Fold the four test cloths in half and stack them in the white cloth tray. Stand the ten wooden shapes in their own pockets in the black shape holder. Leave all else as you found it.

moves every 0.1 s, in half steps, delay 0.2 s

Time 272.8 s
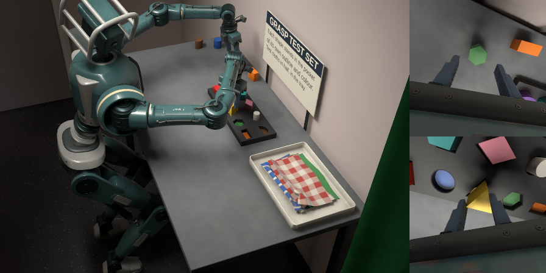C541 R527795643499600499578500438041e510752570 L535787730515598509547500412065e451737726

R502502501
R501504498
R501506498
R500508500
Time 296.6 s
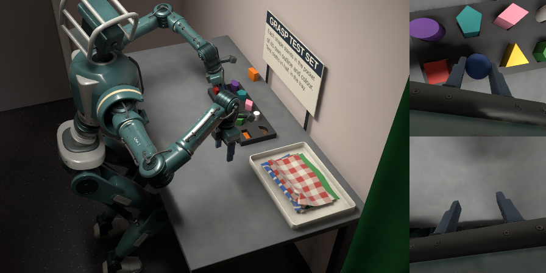C541 R518772544500600500550500414065e466748497 L524795659537593498496500400041e457735718

L498506499
L498508499
L500510500
L500510500
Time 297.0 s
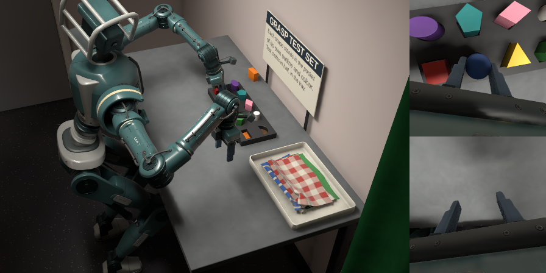C541 R518772544500600500550500414065e466748497 L524797659537593498496500400041e457736718

L500510500
L500508500
L500510500
L500510500
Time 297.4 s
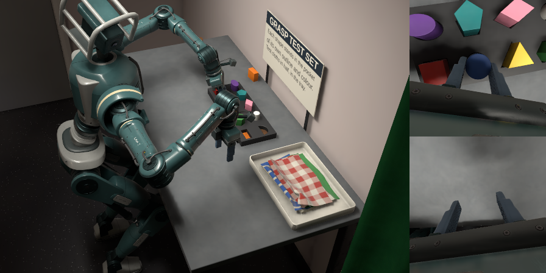C541 R518772544500600500550500414065e466748497 L524799659537593498496500400041e458737718

L500510500
L500508500
hold
hold
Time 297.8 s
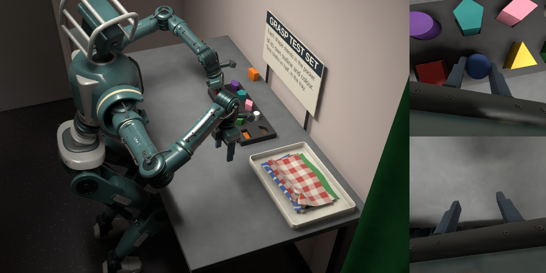C541 R518772544500600500550500414065e466748497 L524801659537593498496500400041e458738718

L500500500500500500500
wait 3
L500500500500500500511
hold
hold
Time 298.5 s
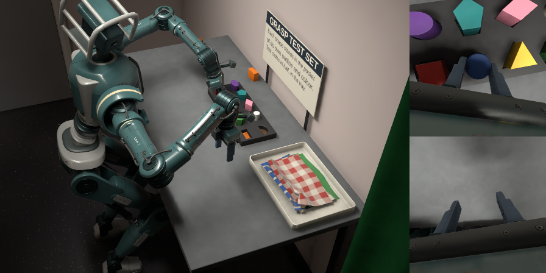C541 R518772544500600500550500414065e466748497 L524801659537593499497500400043e458738718

hold
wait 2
L500492500
L500480500499500502500
L502460501
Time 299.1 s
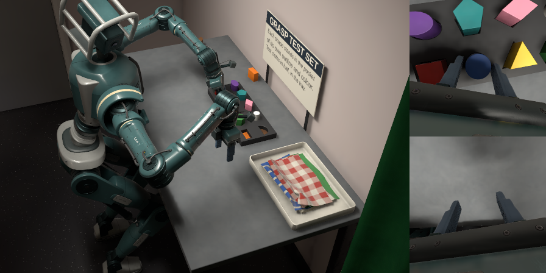C541 R518772544500600500550500414065e466748497 L524800659537593499496500400052e458737718

L502446504500500500503
L509440515501496498500
L519446531501492498505
L535466555500484497500
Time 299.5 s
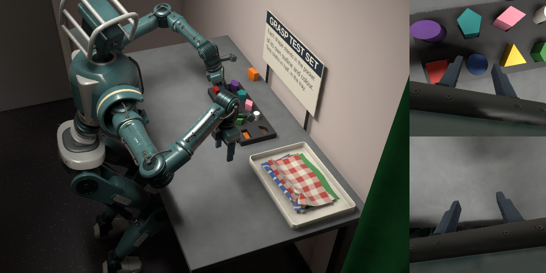C541 R518772544500600500550500414065e466748497 L525790660537593499497500400055e456733718

L547488578501478496505e490496512
L553504590502474494500e494504511
L554504591501474493504e495506509
L554506591501474493500
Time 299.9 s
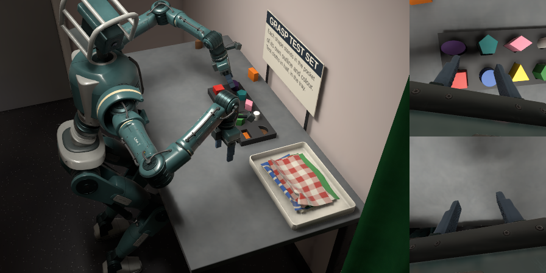C541 R518772544500600500550500414065e466748497 L533786674540592505511500401063e455732720

L554504591502474494504
L553504590502476494500
L553504590502476494504
L548506581502478494500
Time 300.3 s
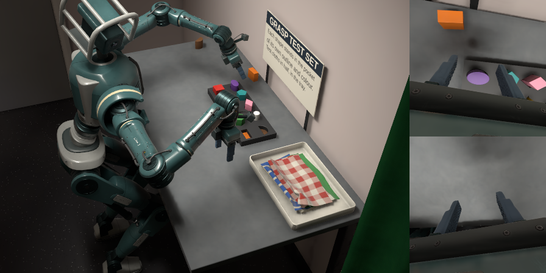C541 R518772544500600500550500414065e466748497 L543787691542590512527500404071e455734721

L542504568502480494500
L530502548501486496500
L520500532501490496500
L510500516
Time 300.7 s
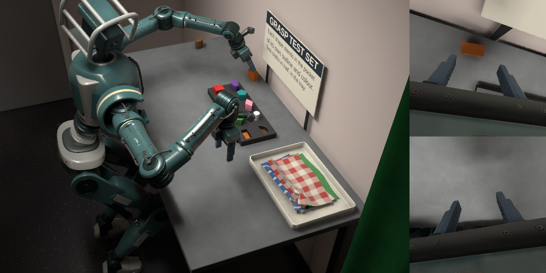C541 R518772544500600500550500414065e466748497 L553787708543588519542499409075e458739718

L503500505501498498500
hold
L500500500
L500502500
L503512503e503498497
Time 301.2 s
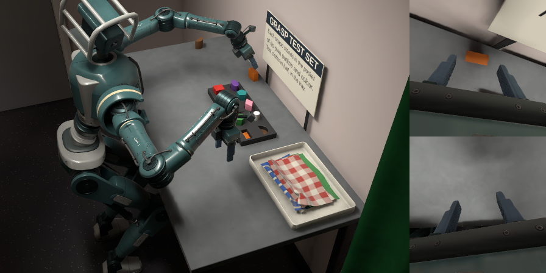C541 R518772544500600500550500414065e466748497 L555787710543588521544499410075e458739718

L507524504500500500497
L512536505
L513544506502500501500
L513542506
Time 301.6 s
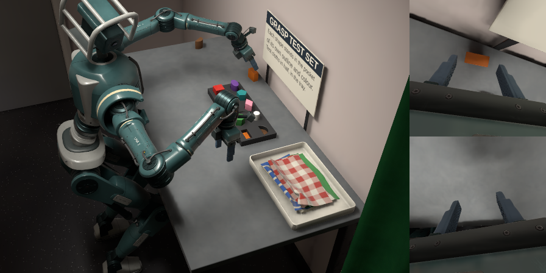C541 R518772544500600500550500414065e466748497 L556792710543588521545499410072e459741717

L509538505
L507532504
L506528502501500498497
L504516501
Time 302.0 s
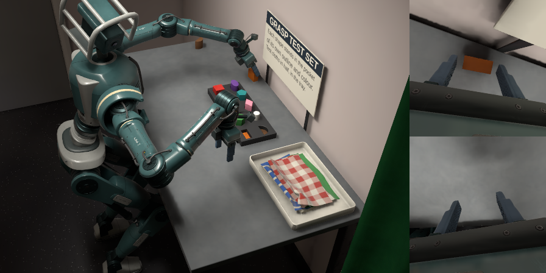C541 R518772544500600500550500414065e466748497 L558800711543588522545500410072e461746714

hold
hold
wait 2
L500500500500500500460
L500500500500500500460
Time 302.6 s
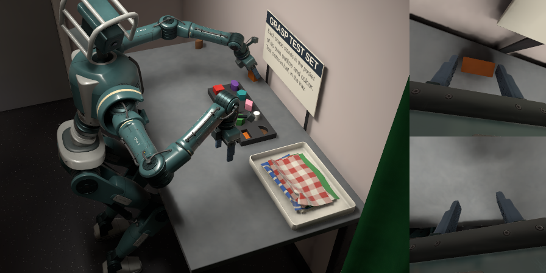C541 R518772544500600500550500414065e466748497 L559802712543587522545500410069e461747714

L500500500500500500460
L500500500500500500460
L500500500500500500490
L500500500500500500490
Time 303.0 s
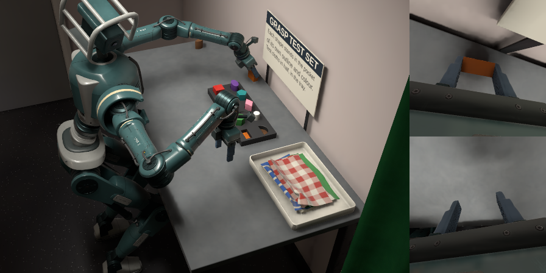C541 R518772544500600500550500414065e466748497 L559802712544587522545500410051e461747714

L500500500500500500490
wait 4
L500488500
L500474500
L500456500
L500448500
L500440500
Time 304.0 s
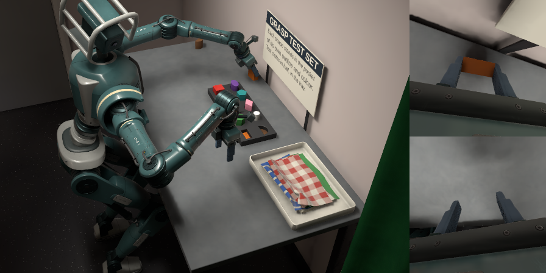C541 R518772544500600500550500414065e466748497 L559798712543587522545500410051e461745714

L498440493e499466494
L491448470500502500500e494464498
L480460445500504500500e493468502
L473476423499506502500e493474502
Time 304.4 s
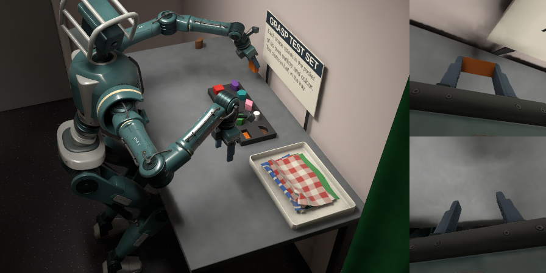C541 R518772544500600500550500414065e466748497 L558787711544587522544500410052e460738714

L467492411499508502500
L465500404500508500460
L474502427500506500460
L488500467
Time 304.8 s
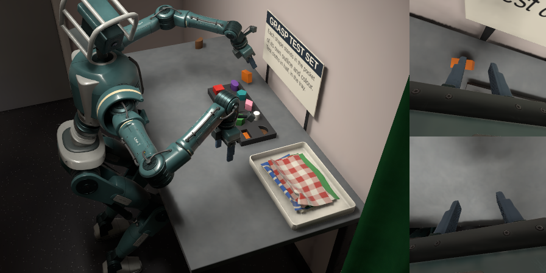C541 R518772544500600500550500414065e466748497 L552783694544587520540500408041e459734714

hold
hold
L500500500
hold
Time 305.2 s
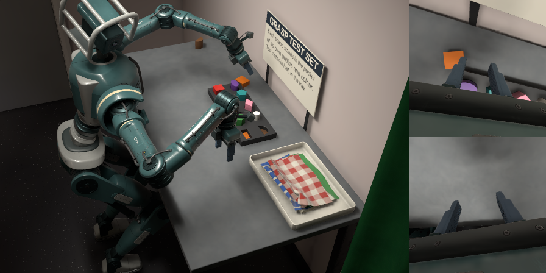C541 R518772544500600500550500414065e466748497 L550783687545587519539500408041e460733713

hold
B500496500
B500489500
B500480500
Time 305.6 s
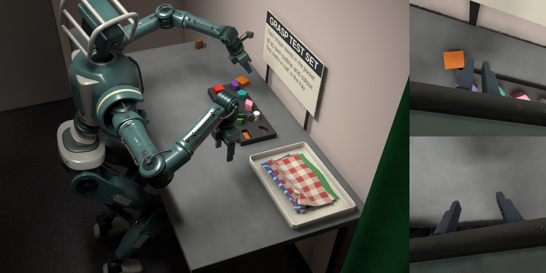C541 R518772544500600500550500414065e466748497 L550783687545587519539500408006e460733713

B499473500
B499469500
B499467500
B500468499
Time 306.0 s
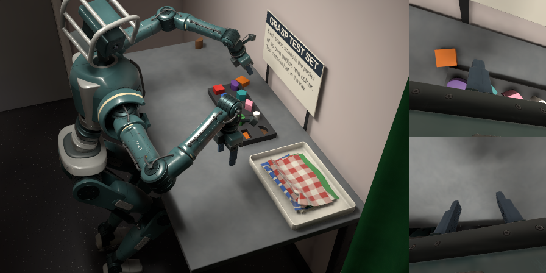C541 R521772536500600500550500414065e469748487 L553783679545587519539500408000e463733704

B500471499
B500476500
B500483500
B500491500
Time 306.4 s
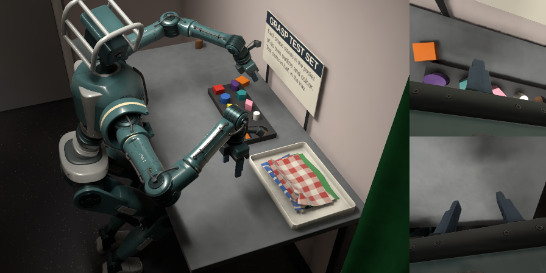C541 R525772523500600500550500413065e473748476 L557783667545587519538500408000e467733692

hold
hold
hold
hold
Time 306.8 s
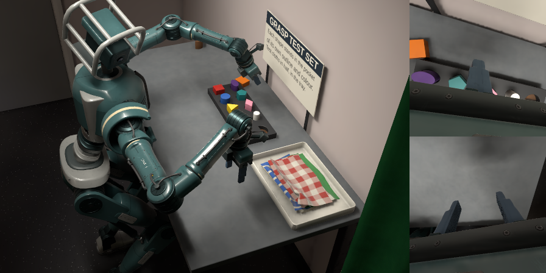C541 R526772520500600500550500414065e474748473 L558783663545587519538501408000e468733690

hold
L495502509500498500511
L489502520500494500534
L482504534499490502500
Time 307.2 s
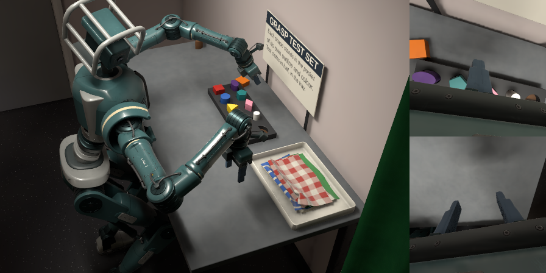C541 R526772520500600500550500413065e474748474 L558783664545587519538500408000e468733690

L478506542499490502540
L476508548499488502534
L476508548499488502539
L476510548500488503500
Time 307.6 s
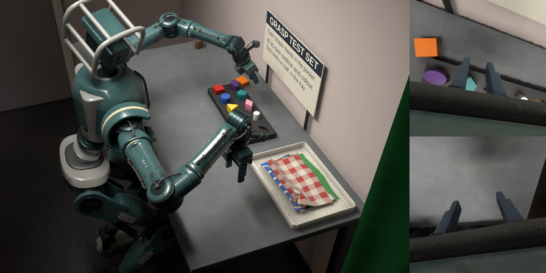C541 R526772520500600500550500414065e474748474 L554784672542588522546500411038e464734696

L476512548499488504528e480500525
L476514545497488503500e481498523
L476516545499488502511
L476518545499488502500
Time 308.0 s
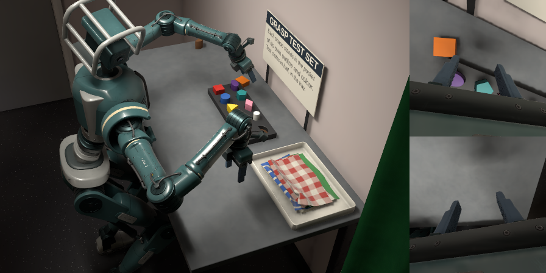C541 R526772520500600500550500414065e474748474 L549786682539589524553500415074e460734701

L477520543499488502500
L477520543499488502500
L478522542500490503500
L482518534500492503500
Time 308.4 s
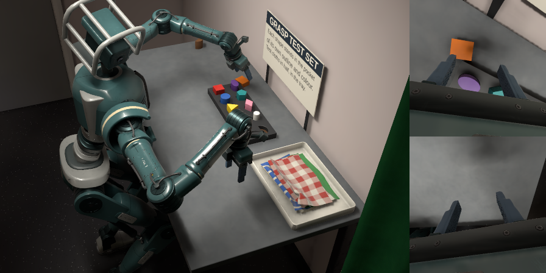C541 R526772520500600500550500414065e474748474 L544790691536589526560499420076e455736706

L487514525500492500500
L493506512
hold
hold
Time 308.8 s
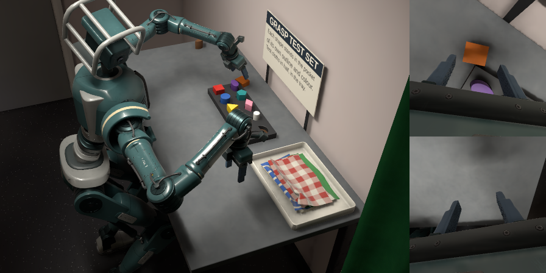C541 R526772520500600500550500414065e474748474 L541793697534590528564500423076e453737709

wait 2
L503508503499500502497
L506520508499502502495
L510530510e505508497
L510536510
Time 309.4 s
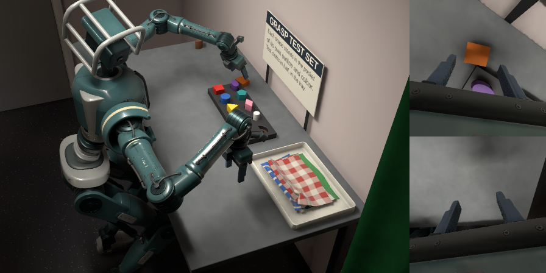C541 R526772520500600500550500414065e474748474 L541794697533590528564500423071e453738709

L508534506
L505534507500500500496
L503528503
L500526500
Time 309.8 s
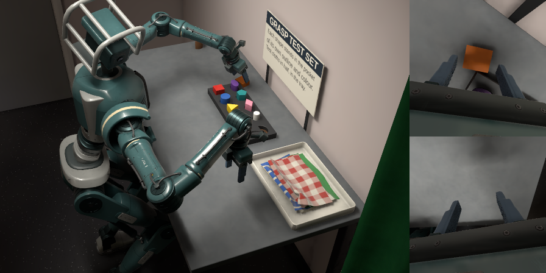C541 R526772520500600500550500414065e474748474 L543801699534590527564500423068e455741708

L500520500
L500518500
L500512500
hold
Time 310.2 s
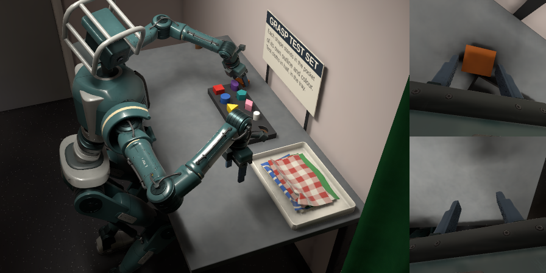C541 R526772520500600500550500414065e474748474 L543806699534590527563500423067e455743708

hold
L500500500500502500460
L500500500500502500460
L500500500500500500460
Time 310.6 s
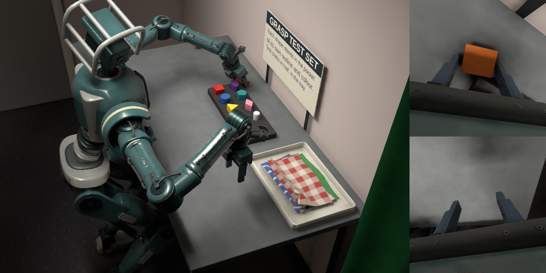C541 R526772520500600500550500414065e474748474 L543807699534590527563500423066e455744708

L500500500500500500460
L500500500500500500490
L500500500500500500490
L500500500500500500490
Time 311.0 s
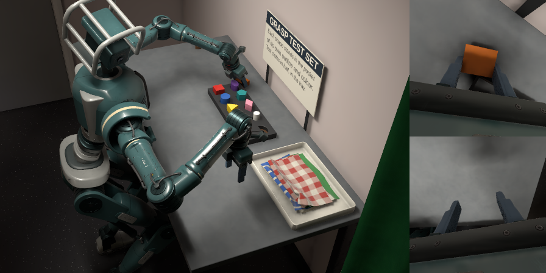C541 R526772520500600500550500414065e474748474 L544807699534590527563500422051e455744708

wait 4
L500490500
L502478501
L502462501
L502452501
L502448501
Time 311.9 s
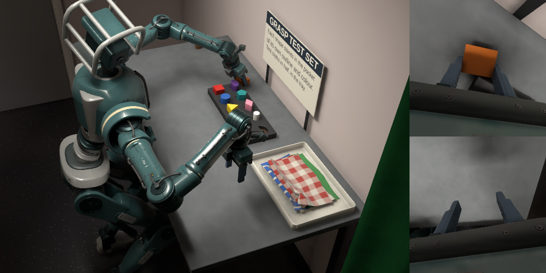C541 R526772520500600500550500414065e474748474 L544803699534590527563500422051e455742708

L503446503e498472496
L502448501e499470494
L503448497503502500500
L503454487507512501500
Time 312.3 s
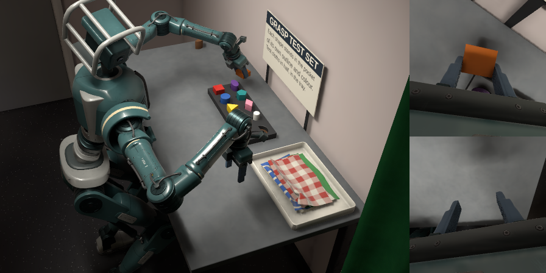C541 R526772520500600500550500414065e474748474 L544792699534590527563500422051e454737708

L502462476513524503500
L501476467516532503500
L501490464517534504500
L501496464517536504500
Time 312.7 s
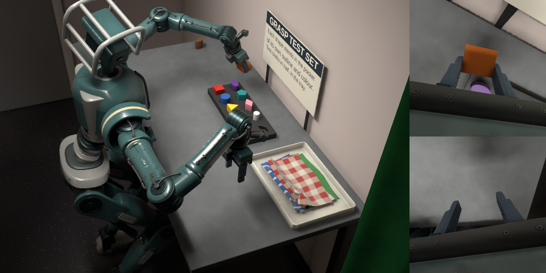C541 R526772520500600500550500414065e474748474 L544784695537588529551507414051e454733707

L499498463517536504500
L499500463516536503500
L501500462517536504500e504488493
L501500462517536504500e505486491
